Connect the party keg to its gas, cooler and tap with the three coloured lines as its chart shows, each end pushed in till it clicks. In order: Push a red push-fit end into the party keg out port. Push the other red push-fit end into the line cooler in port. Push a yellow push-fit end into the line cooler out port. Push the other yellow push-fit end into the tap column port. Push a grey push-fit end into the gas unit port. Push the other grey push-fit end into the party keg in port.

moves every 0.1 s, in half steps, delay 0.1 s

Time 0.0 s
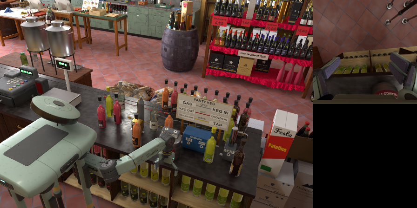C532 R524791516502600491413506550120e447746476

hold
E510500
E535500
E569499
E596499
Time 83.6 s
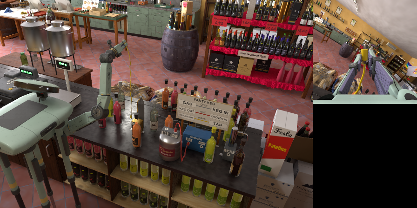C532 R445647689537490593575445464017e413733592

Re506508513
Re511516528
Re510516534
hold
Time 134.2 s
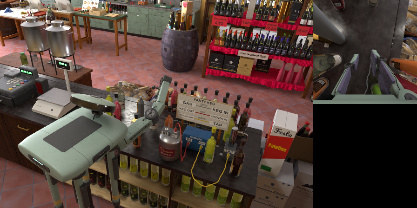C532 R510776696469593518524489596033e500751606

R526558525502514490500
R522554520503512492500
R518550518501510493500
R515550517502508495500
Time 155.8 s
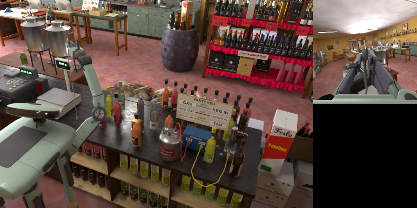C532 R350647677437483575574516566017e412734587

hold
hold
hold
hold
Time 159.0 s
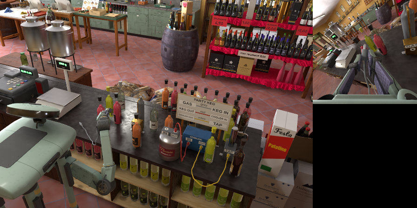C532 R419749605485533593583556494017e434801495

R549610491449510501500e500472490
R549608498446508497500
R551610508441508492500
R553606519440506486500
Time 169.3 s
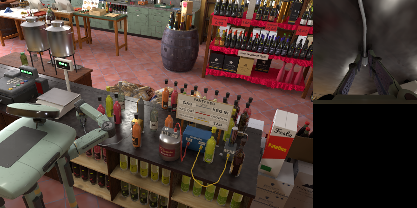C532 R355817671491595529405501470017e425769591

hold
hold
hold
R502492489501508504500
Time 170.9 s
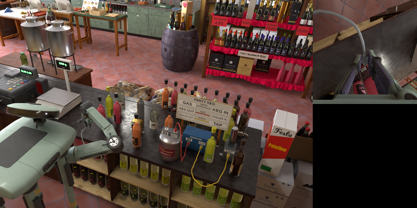C532 R380792630487593535436465569016e444764544

R579456422498562521500
R581456427500560518500
R583458429502560518500
R585458431506560519500
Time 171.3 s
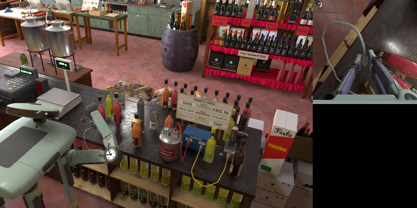C532 R396783614490591540478459588016e443765519

R588456432510558518500
R591454438514556517500
R592456441516554519500
R594456443518554519500
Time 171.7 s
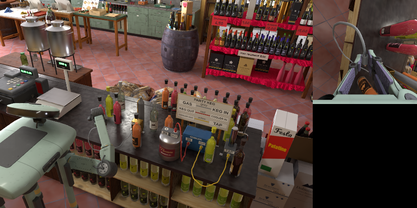C532 R414774600497587550521452585016e437769497

R595456447520552518500
R596454451524548517500e463522442
R599454454528548518500e464526448
R600456460530546518500
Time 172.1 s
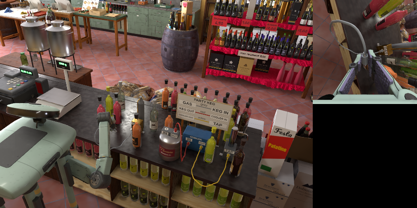C532 R434764589506578562557446562016e429775482

R603456464533544520500
R605458467537542521500
R607460473539540520500
R612462478539540520500
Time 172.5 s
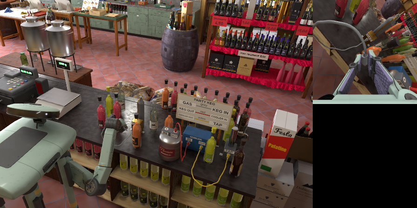C532 R455755581518564575580446527016e424782476

R612466486538536523500
R613470494538534523500
R615476502538534525500
R614486508536534525500
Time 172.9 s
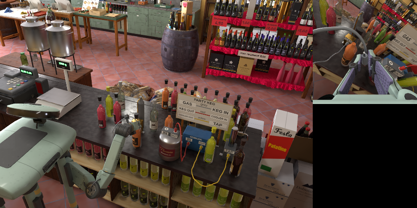C532 R479748577530545584590458491016e425787477

R616492516532532526500
R614502527527530523500
R611510533523528524500
R602518537519528522500
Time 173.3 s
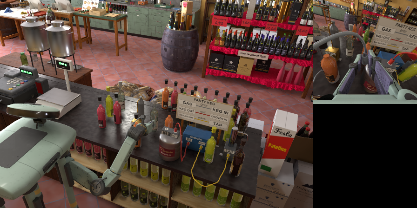C532 R504746580541532585591481463016e430789484

R590522538514526519500
R562518532507518513500
R540512524504512507500
R517506513
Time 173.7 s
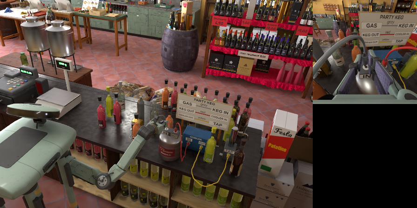C532 R522750587551530581585499447016e435787493

R505502505500502502500
hold
hold
hold
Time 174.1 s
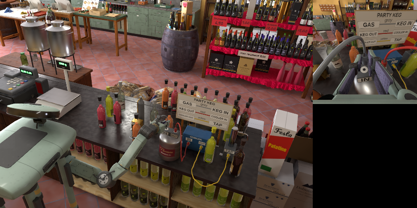C532 R525750588552531580583501445016e436786495

E498500
E483500
E454500
E419500
E388500
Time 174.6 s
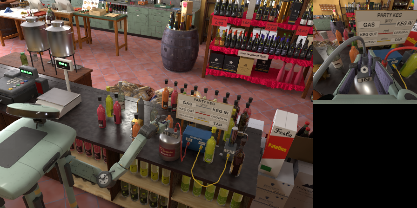C532 R525750588552531580583501445016e436786495

E369500
E367500
E383500
E411500
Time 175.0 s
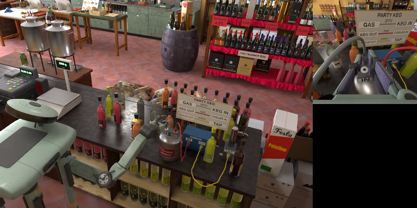C532 R525750588552531580583500445016e436786495

hold
hold
hold
hold
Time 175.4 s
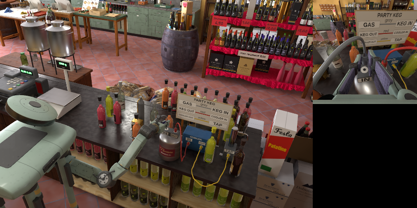C532 R525750588552531580583500445016e436786495

hold
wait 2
R499510502
R498522504
R499524502502502501500
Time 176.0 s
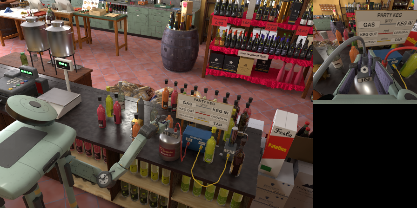C532 R525751588552531580583500445016e436786494

R500518500
R500514500
R500514500
R502514501
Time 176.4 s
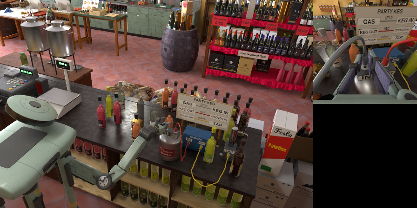C532 R525755589553530579583501444016e435790494

R500512500
R502510501499500502500
hold
hold
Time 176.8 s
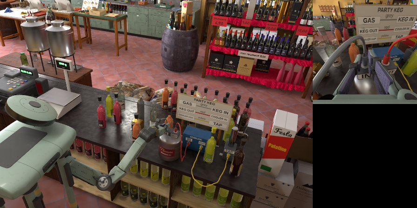C532 R525757589553530579583501444016e435791493

hold
R502512501497500501500
R504518502496500503500
R505524503495500504500
R505524503
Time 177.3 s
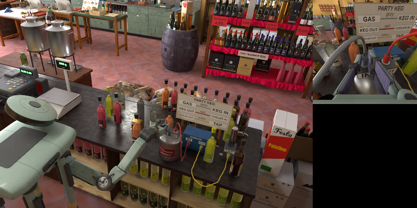C532 R525758589553530579583501444016e435791493

R505528503
R505530503494500503500
hold
R505520503495500504500
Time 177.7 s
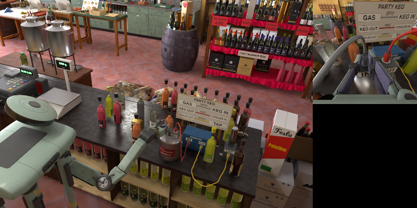C532 R525759589553531579583501444016e435792493

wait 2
R504512502496500503500
R500504500499500502500
R498500499500500500500
R498494499501500498500
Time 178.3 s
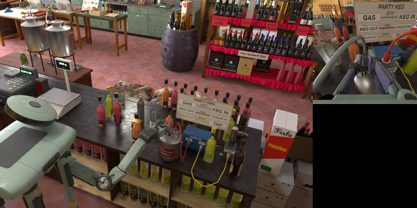C532 R525759589553530579583501444016e435792493

hold
hold
R500500500500500500500
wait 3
R500500500500500500514
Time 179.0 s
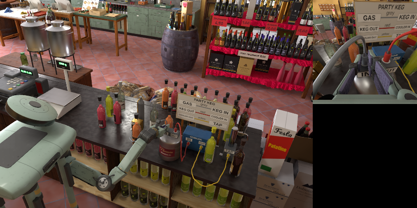C532 R525759589553530579583501444016e435792493

hold
hold
hold
hold
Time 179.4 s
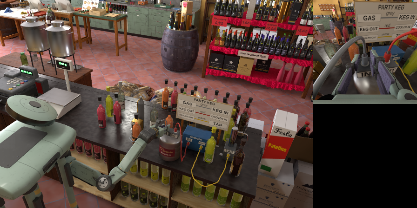C532 R525759589553530579583501444030e435792493

hold
R492494489
R485488478501500498500
R473480458
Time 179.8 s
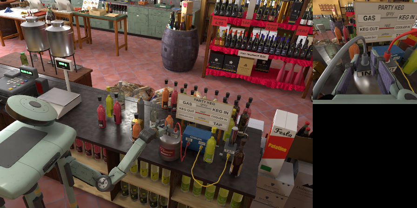C532 R524758587553530579583501444030e434792492

R465478443
R461474429499500502500
R459472424496500503540
R463470421496500503540
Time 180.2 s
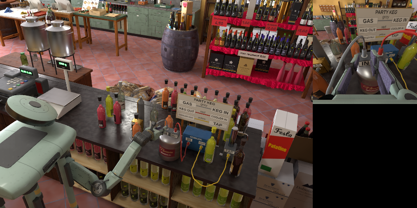C532 R516754575553530579583501444030e429793484

R467470417495498502540
R475468412494498503540
R484470412491500504540
R494470409491500504500
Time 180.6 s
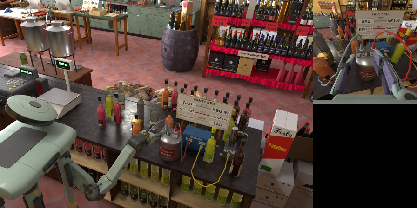C532 R510747557553534578583500444053e423790476

R504474412491498504500e494468490
R513478416490498506500e499466497
R519482426490500506500e503464499
R518486446492502502500
